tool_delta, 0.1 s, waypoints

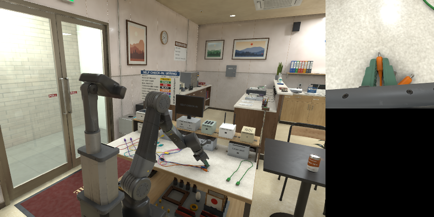R 302 638 1061, 51 85 16, 30 0 -95, 11. Base. Camera 656, 0 24 97, 100 -2 0

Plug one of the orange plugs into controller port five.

R532502453499499500489 B500500500
